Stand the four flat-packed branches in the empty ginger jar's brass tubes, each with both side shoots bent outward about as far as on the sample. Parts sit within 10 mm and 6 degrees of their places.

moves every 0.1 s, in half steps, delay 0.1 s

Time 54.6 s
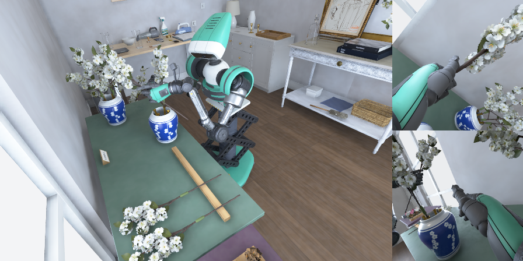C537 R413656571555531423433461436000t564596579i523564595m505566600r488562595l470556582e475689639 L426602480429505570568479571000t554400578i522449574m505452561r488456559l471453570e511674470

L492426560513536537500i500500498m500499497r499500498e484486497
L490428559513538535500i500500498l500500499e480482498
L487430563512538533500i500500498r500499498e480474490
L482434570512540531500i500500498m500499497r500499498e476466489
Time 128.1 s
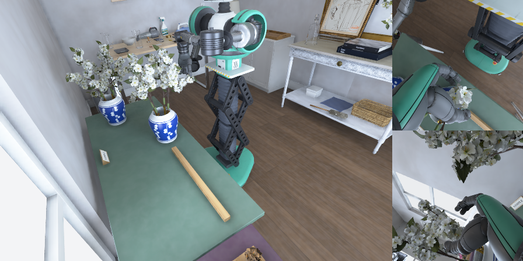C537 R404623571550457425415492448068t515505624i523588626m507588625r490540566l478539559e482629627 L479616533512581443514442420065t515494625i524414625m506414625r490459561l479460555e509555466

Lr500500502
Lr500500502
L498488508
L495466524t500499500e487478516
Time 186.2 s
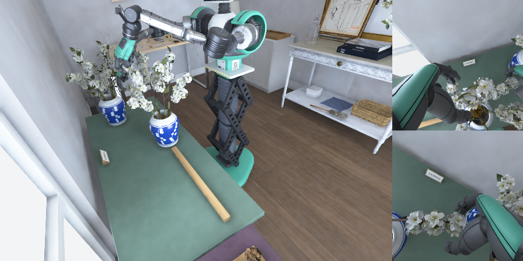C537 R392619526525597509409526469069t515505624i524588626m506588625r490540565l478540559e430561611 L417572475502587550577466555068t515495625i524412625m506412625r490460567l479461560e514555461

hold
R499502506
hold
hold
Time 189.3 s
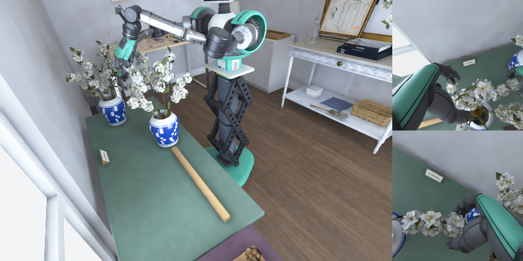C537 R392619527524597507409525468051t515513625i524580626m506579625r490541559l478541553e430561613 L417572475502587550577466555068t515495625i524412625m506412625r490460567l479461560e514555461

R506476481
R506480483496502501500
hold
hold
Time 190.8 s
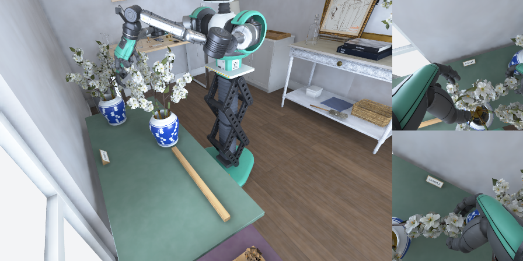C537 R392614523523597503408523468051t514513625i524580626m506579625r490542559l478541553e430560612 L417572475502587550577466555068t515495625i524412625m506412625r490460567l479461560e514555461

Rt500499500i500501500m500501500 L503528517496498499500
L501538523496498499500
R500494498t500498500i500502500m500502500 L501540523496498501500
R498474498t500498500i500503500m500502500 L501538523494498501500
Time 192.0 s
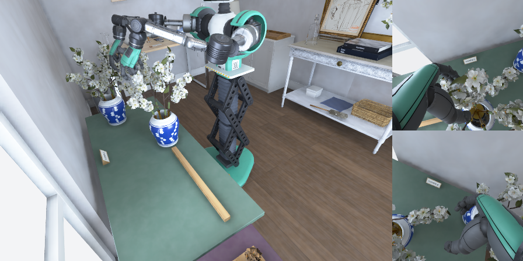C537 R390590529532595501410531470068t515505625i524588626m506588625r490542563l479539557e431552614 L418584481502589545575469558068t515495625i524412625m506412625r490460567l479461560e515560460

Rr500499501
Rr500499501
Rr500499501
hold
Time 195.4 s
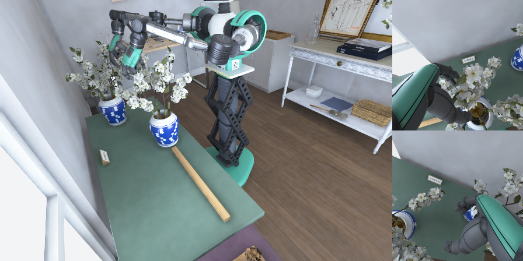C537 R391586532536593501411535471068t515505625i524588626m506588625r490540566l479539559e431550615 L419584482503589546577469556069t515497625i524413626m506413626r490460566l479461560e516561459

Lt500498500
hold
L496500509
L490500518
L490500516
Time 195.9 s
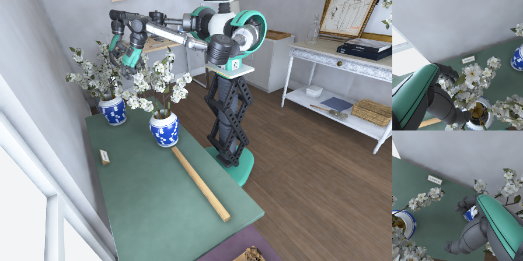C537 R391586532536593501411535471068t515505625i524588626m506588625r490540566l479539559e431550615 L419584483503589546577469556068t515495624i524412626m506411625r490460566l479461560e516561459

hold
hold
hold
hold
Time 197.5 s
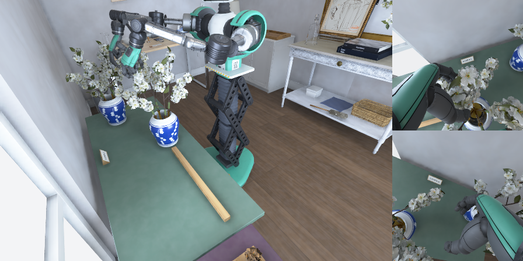C537 R391586532536593501411535471068t515505625i524588626m506588625r490540566l479539559e431550615 L417584484503589546577469556053t515491624i524425625m506422625r490460566l479461560e515561460

Lt500494500i499501500m500503500l500500499
Lt500492500i499501500m500504500r500500497l500500498
Li499502500l501500497
Li500504499m500504499r500500497
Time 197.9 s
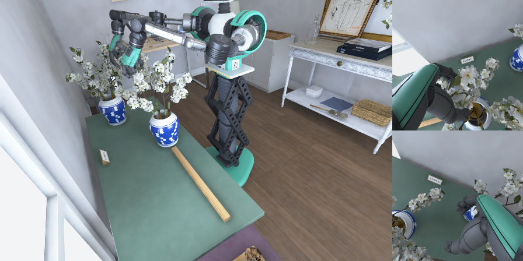C537 R391586532536593501411535471068t515505625i524588626m506588625r490540566l479539559e431550615 L418584484503589546577469556051t515490624i524425625m506422626r490460564l479461558e515561460

Lr500500497l501499497
hold
Li500503500r500499498
Lr500499498l500499499
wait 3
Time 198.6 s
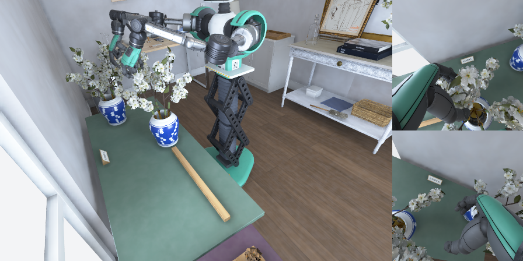C537 R391586532536593501411535471068t515505625i524588626m506588625r490540566l479539559e431550615 L418584484503589546577469556051t515490625i524425625m506423625r491459560l479459554e515561460

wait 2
R507482518499502494500 L511504488507500506500
R513466537497504485500 L520508473514498511500
R519456555496506479500 L531514459520496514500
R526462563497506473500 L536518454523494517500
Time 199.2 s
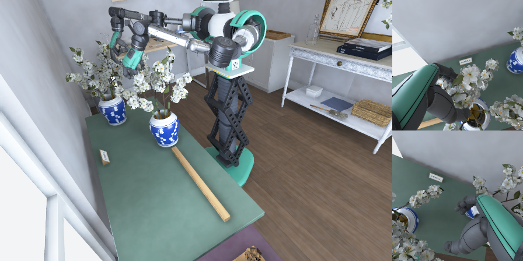C537 R393582537542591499413540472068t515505625i524588626m506588625r490540566l479539559e431550618 L420584482498586551578469554051t515491624i524426625m506424625r491459560l479459554e518563458

R531478568498508469500 L539524449527492520500e584538460
R536502571499508465500 L540530447529492520500
R544536566499508465500 L540536447529492520500m500501500r499499499l500500499
R545566560499508467500 L539538451528492522500
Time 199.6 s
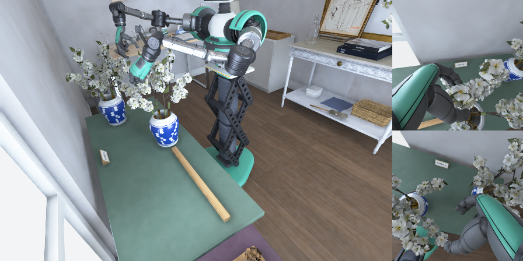C537 R400579551560580495422558476068t515505625i524588626m506588625r490540566l479539559e432551628 L427588472485574565580470553051t515491624i524425626m506425625r491459560l479459554e534570450

R541592547500506471500e515538558 L538542455530492523500
R538602534501506476500 L537544459530492523500
R530602521500504480500 L534546464529494520500
R524594511499504484500 L531544468525494517500
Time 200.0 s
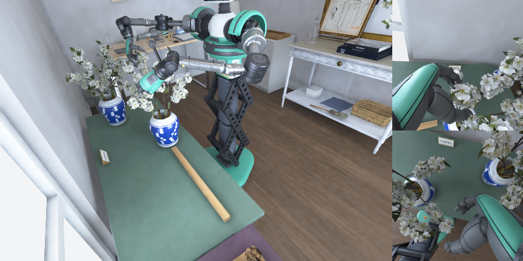C537 R410596559574567491433571479068t515505625i524588626m506588625r490540566l479539559e435558640 L434596464471556577582473551050t514490624i525424626m506426625r490458559l479459553e550579448

R515580505500502490500 L526540471521494517500
R514564503501502494500 L521532478518494514500t503493500i499505499m500501500
R507538504 L511518486511496508500
R504514503500500498500 L505506495
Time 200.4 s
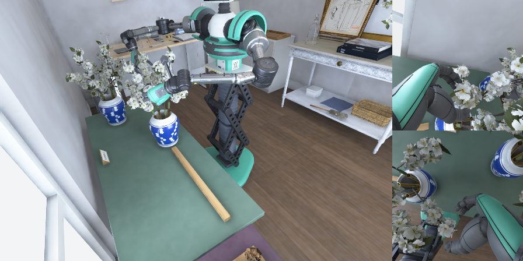C537 R413612561578561490438576481068t515505625i524588626m506588625r490540566l479539559e436565643 L439603460463542583583474550050t515490625i525424626m506426625r490458559l478459553e560585449

R500500500
hold
L500500498
hold
L502502498
L505506497
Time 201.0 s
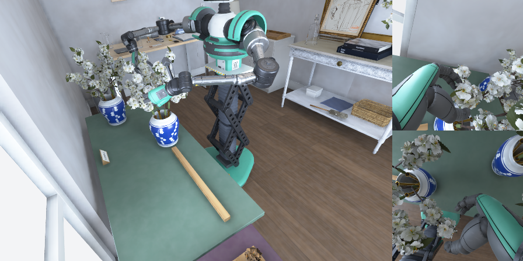C537 R413612561579561490439576480068t515505625i524588626m506588625r490540566l479539559e436565643 L439603459462541583583475550049t515489625i524424625m506427625r490458559l478459553e561585449

L507510495
L507512495
L507510497
hold
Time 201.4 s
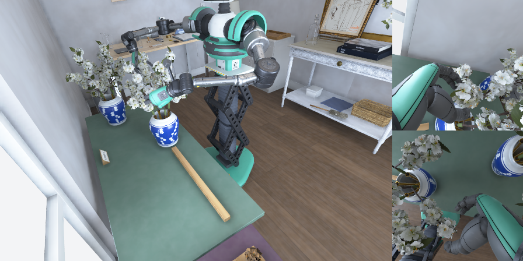C537 R413612561579561490439576480068t515505625i524588626m506588625r490540566l479539559e436565643 L440605459462541583583475550049t515489625i524424625m506427625r490458559l478459553e561586449

hold
hold
R505508503500512498500 Lt501497500i499503500
R515516505501520496500 Lt500499500i500500501
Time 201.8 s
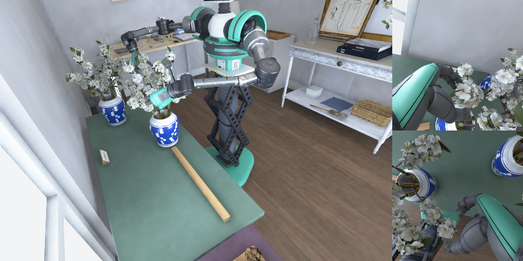C537 R413612561579561490439576480068t515505625i524588626m506588625r490540566l479539559e436565643 L441606458462541583583475550049t515489625i524424625m506427625r490458559l478459553e562586449

R526526501501520496500 Lt500501500i500499500m500499500
R535530497500514498500 L503498496t500502500i500499500m500498500
R542530492500508498500 L511488476t500503500i500498499m500497500
R545526491502508498500 L520472453500502500500t500503500i500497500m500496500
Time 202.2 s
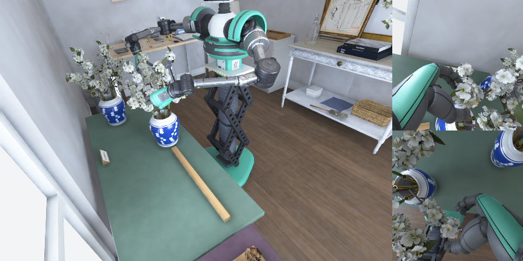C537 R418617560578559481438578488068t515505625i524588626m506588625r490540566l479539559e438567647 L441606458462541583583475550052t515491625i524422626m506426625r490458559l478459553e562586449

R547514491503516496500 L521446447492510500500t500508500i500490500m500487500r500500502l500500502
R546504495503524496500e514492523 L515424458483518503500t500505500r500501505l500501504e480470490
R546496497503530495500 L500406488473530503500t500502500e457464491
R544492497503530495500 L489400514467538503500t500498500i499498500r500501505l501502503
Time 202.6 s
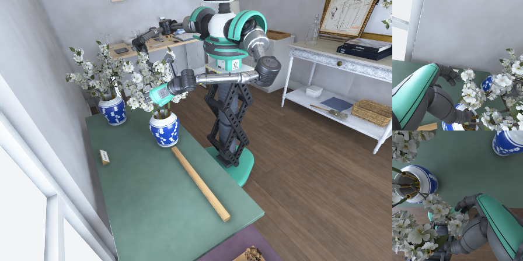C537 R427620559577558474439579496068t515505625i524588626m506588625r490540566l479539559e441567651 L444596449467545583586478546067t515497625i524414626m506415625r490459561l478460555e561582448

R544492495503530495500 L479402532462542505500r500500502l501501502
R542494492503530495500 L476412538462542505500r500500502
R543492488503532495500 L475420540462542505500l500500501
R542490484503530495500 L475426542462542505500
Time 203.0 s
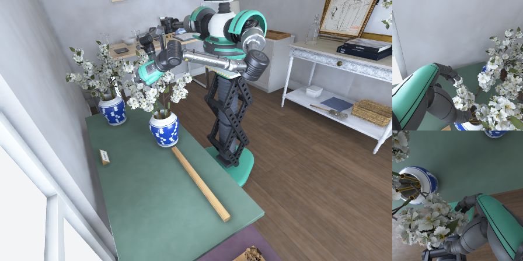C537 R436619557571557459442581511068t515505625i524588626m506588625r490540566l479539559e444565655 L442578454488565575596489525068t515495625i524412626m506412625r490460565l479461559e546575447

R542490482503530495500 L474432546462542505500l500500501
R541492480503530495500 L473438550462542505500
R539492479503530495500 L470446555462540505500
R537490477503528495500 L469452559464540505500
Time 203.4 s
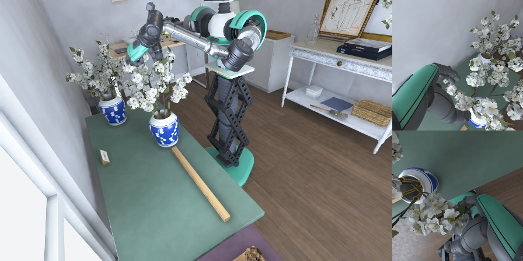C537 R444617553563556445449582525068t515505625i524588626m506588625r490540566l479539559e444565657 L438564462506582557600494497068t515495625i524412626m506412625r490460566l478461559e530564451

R536490475503528495500 L469458561464542505500
R536492473503528495500 L471464563462542505500
R534492472503528495500 L470474567462542505500e447448550
R532492476503524495500 L469480571462542506500e453452552
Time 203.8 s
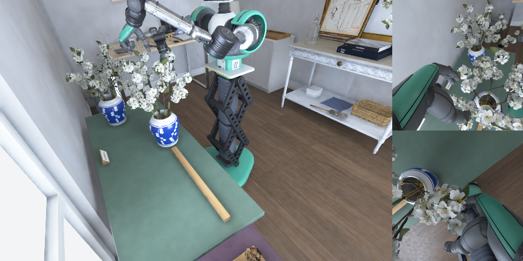C537 R452615547553555435458583537068t515505625i524588626m506589625r490540566l479539559e443565654 L432556473517594530595493470068t515495625i523412626m506412625r490460566l478461560e516553460

R520494484501516496500 L470486576464542507500e457460552
R507496493 L471492580464540505500
L473500582464540505500
L477506583464540505500
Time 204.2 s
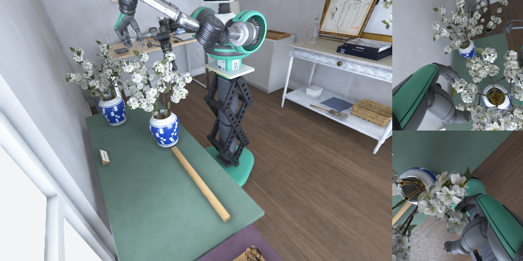C537 R455614543546555430465584542068t515505625i524588626m506589625r490540566l479539559e441566651 L425553487518598499583484446068t515495625i523412626m506412625r490460566l478461560e506544471

L484512576466538505500
L493516566471534504500
L500520551475528503500
L503518537481522502500
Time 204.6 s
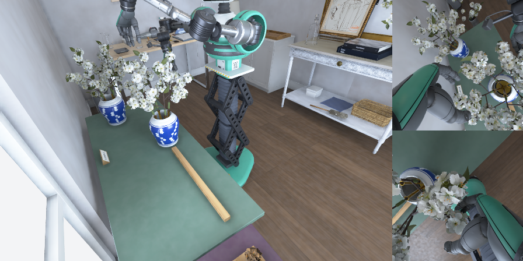C537 R455614544546554430465584542068t515505625i524588626m506589625r490540566l479539559e441566651 L421555501511595471567471431068t515495625i523412626m506412625r490460566l478461560e500542480

L502512519489512502500
hold
hold
hold
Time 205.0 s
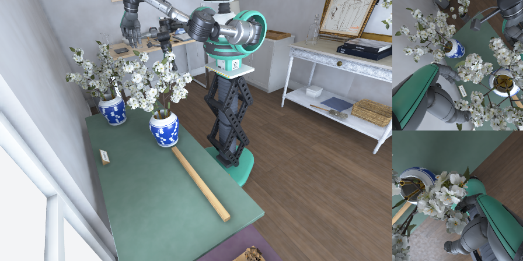C537 R455614544546554430465584542068t515505625i524588626m506589625r490540566l479539559e441566651 L421558506507592462560465428068t515495625i523412626m506412625r490460566l478461560e499542482

R487484522 L481488512502498502500
R470468547 L462478527503494507500
R454454566502500500500 L451478547506492509500e485474554
R444448574502500502500 L453494560509488514500e488478538
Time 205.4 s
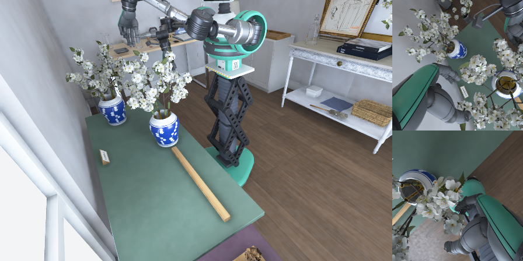C537 R453611548546555430465584542068t515505625i524588626m506589625r490540566l479539559e444564656 L417556508506593463562467428068t515495625i523412626m506412625r490460566l478461560e497540486

R431442576504502503500 L466526558513488517500e498506498
R424438572504502503500 L486558548515488517500e505542458
R424434564 L505582524514490513500e516560434
R426434560 L516590503512492511500
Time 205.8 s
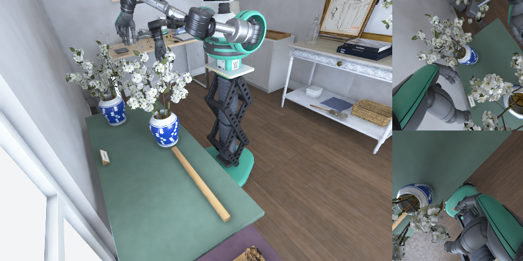C537 R439600563544557430464582544068t515505625i524588626m506589625r490540566l479539559e452561666 L410560520499595470570479432068t515495625i523412626m506412625r490460566l478461560e496541488

R433438556500500498500 L514584491509496506500
R440440551498498498500 L507572487
R453450541496498497500 L500564488
R463462531 L498558489
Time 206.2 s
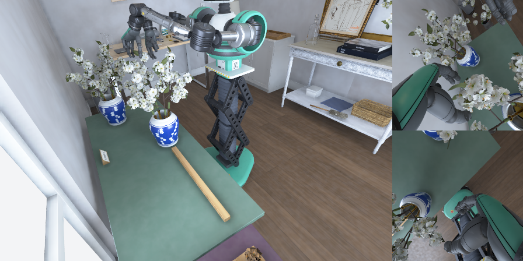C537 R425587575545556430465583544068t515505625i524588626m506589625r490540566l479539559e455559669 L412577519495597476573487433068t515495625i523412626m506412625r490460566l478461560e500553477

R480478516498498500500 L498534491
L499512494
R500498498500500500500
hold
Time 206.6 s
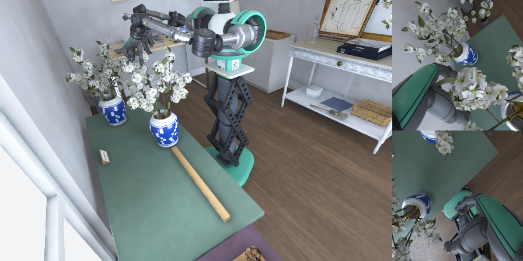C537 R420582579546555430465584542068t515505625i524588626m506589625r490540566l479539559e455559668 L411585518495597476573487433068t515495625i523412626m506412625r490460566l478461560e501557475

Lt500498500i500501500m500503501
Lt500496500i500503500m500505501
L498498500500502500500
L498498498t500496500i500503500m500505500
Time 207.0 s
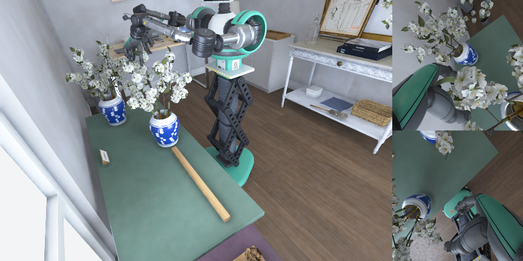C537 R420582579546555430465584542068t515505625i524588626m506589625r490540566l479539559e455559668 L412585518495597476573487433065t515493625i523413626m506414626r490460566l478461560e501557475

L500500498500502500500t500497500i500504500m500505500
Lt500496500m500506500
L500500500i500504500m500505500
Lt500496500i500504500m500502500
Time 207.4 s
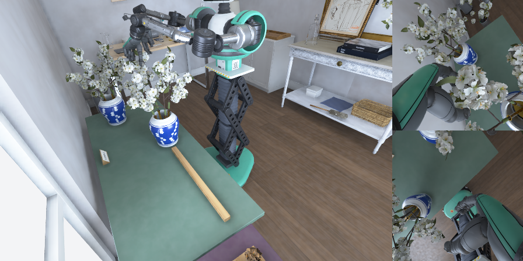C537 R420582579546555430465584542068t515505625i524588626m506589625r490540566l479539559e455559668 L411585517495597476572487432056t515489625i523417626m506420626r490460566l478461560e501557475

Lt500501500i500505500m500500499
Li500505500
Li500505500
Li500506500
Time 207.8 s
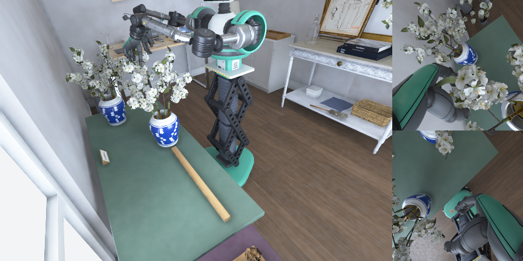C537 R420582579546555430465584542068t515505625i524588626m506589625r490540566l479539559e455559668 L411585517495597476572487432053t515490625i523423626m506421625r490460566l478461560e501557475

Li500506500
Lt500498499i500502499
Lt500493499i500502499m500502500r500500499l501499499
Lt500491500r500500497l501500497
Li500504500m500503500
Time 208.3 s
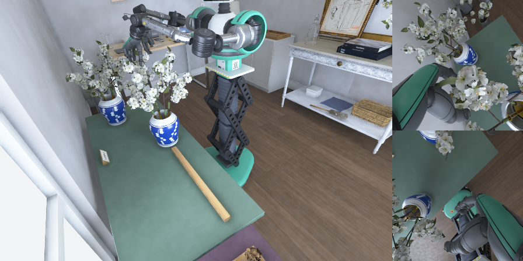C537 R420582579546555430465584542068t515505625i524588626m506589625r490540566l479539559e455559668 L411585517495597476572487432051t515490624i524426625m506421625r490460566l479461559e501557475

Lm500503500r500500497l500500497
Lr500500497l500500498
Li499505499l500499498
Lr500499498l500499498
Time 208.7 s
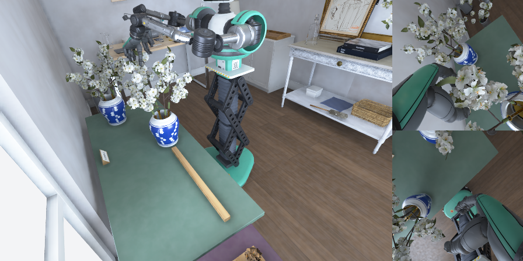C537 R420582579546555430465584542068t515505625i524588626m506589625r490540566l479539559e455559668 L411585517495597476572487432049t515488625i524426626m506422625r490460562l479461556e501557475

L489504492498500500500
L477510481496500499500
L469516473494500499500r500499499
L463520470492498498500
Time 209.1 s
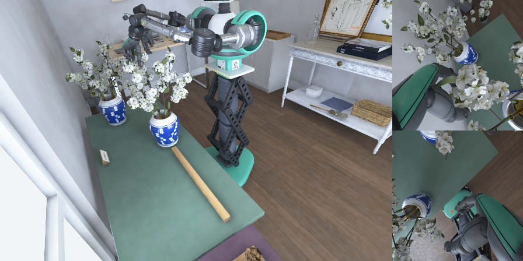C537 R420582579546555430465584542068t515505625i524588626m506589625r490540566l479539559e455559668 L409585516495597475572486432049t515489625i524427625m506422625r490459560l478460554e500557476

L459528469490498498500
L460532467490500500500
L462536466490502500500t502493499i500503500r500500499
L464538466490502500500
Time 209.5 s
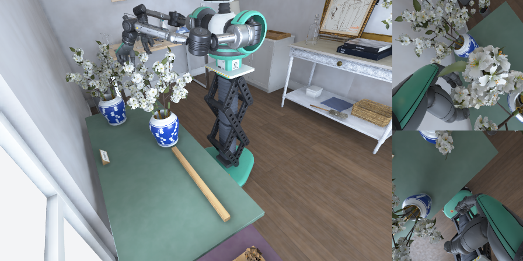C537 R420582579546555430465584542068t515505625i524588626m506589625r490540566l479539559e455559668 L402590509497595469572481434049t514489625i524428625m506423625r490458559l478460554e496557482

L470540469490502498500
L475538474490502498500e488498530
L480536478492502500500e488492526
Re502498500 L482530480494502501500
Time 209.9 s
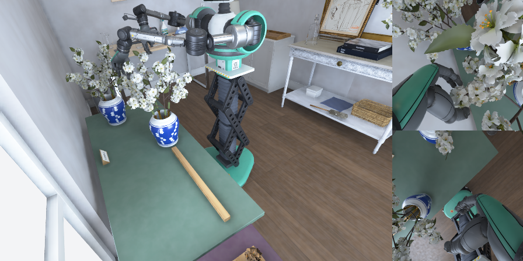C537 R420582579546555430465584542068t515505625i524588626m506589625r490540566l479539559e455559668 L395598502498593463571475434048t515488624i524428626m506422625r490458559l478460554e493558489

Re500502500 L490518488e495500515
L497516495498500500500t500493500i499505499m500504499
Lm500505499
Lm500505499
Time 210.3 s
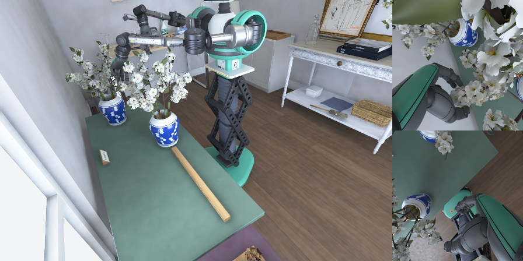C537 R420582579546555430465584542068t515505625i524588626m506589625r490540566l479539559e455559668 L393603500498592460570473434044t516485624i524429625m506424625r490458559l478460554e491558492

L500498498t500495500i500503500
L504492503t499494499
L505486507m500504499
L505488507t499494499i499503499m500504499
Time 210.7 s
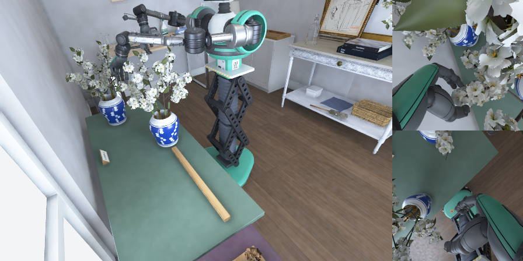C537 R420582579546555430465584542068t515505625i524588626m506589625r490540566l479539559e455559668 L393602500498592460570473434038t516483624i524432625m506427625r490458559l478460554e491558492

Li500503500m500502500
Lr500500501
Lt499500501i501499501m500499501r500502507l500501506
L500500500t499502501i500491500m500496501
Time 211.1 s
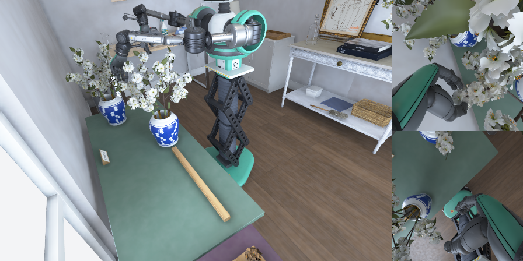C537 R420582579546555430465584542068t515505625i524588626m506589625r490540566l479539559e455559668 L394601501498592460571473434032t516479624i524435625m506429624r490458559l478460554e492557491

Lt499507501i500485500m500491501
Lt500513500i500482500m500486500
Lt500514500i500484500m500486500
hold
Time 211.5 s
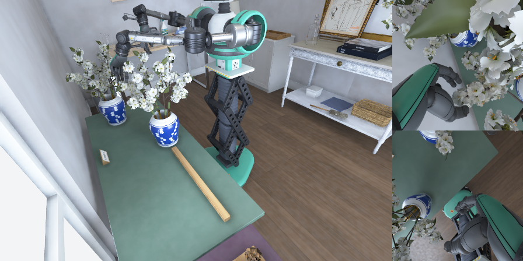C537 R420582579546555430465584542068t515505625i524588626m506589625r490540566l479539559e455559668 L394601501498592460570473434054t515487625i524419626m506418625r490460566l478461560e492557492

hold
Li500499500
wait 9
L502496500
L500476508500498500500
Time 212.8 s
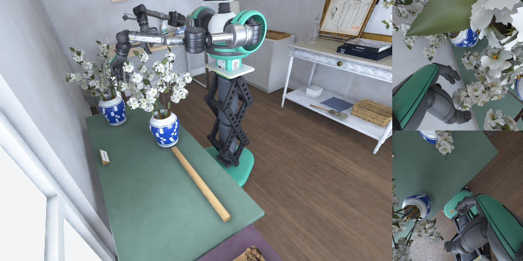C537 R420582579546555430465584542068t515505625i524588626m506589625r490540566l479539559e455559668 L394601501498592460570473434068t515495624i524412625m506412625r490460566l478461560e492557492

L498456518500494502500
L495460515504480503500
L491480502505466503500
L487492491507454504500
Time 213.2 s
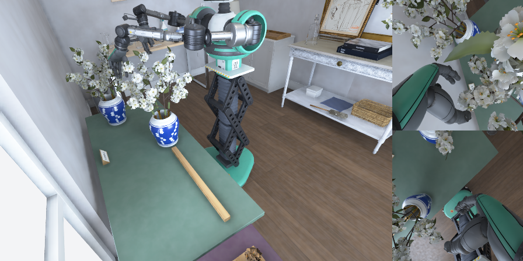C537 R420582579546555430465584542068t515505625i524588626m506589625r490540566l479539559e455559668 L393594503500592461577475441068t515495624i524412625m506412625r490460566l478461560e491554493

L486496489509448506500
L487496485509444506500
L490496488509446506500
L494498491507450504500
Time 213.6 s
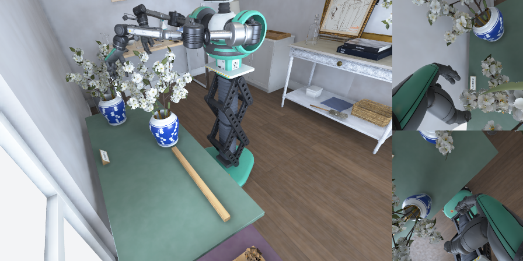C537 R420582579546555430465584542068t515505625i524588626m506589625r490540566l479539559e455559668 L391593501510595469594481471068t515495624i524412625m506412625r490460566l478461560e490553496

L496504489505456503500
L500524488504472503500
L505548485502486502500e508516471
L510562482
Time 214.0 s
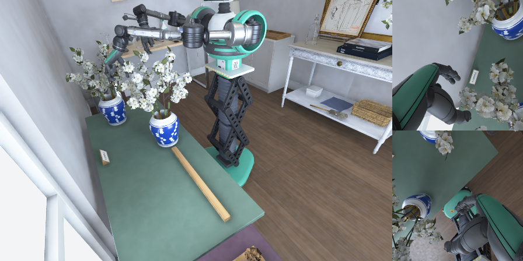C537 R420582579546555430465584542068t515505625i524588626m506589625r490540566l479539559e455559668 L391596499515596476599484496068t515495624i524412625m506412625r490460566l478461560e490554498

L510558482
L508536489
hold
R502500502 L500500502
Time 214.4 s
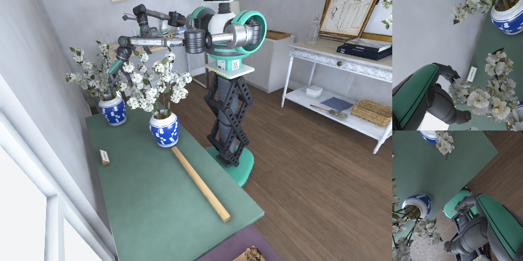C537 R420582579546555430465584542068t515505625i524588626m506589625r490540566l479539559e455559668 L392606496515596476599484497068t515495624i524412625m506412625r490460566l478461560e492558491

hold
hold
L497500505t500498500i500502500m500502500
L494502509t500495500i500505500m500505500
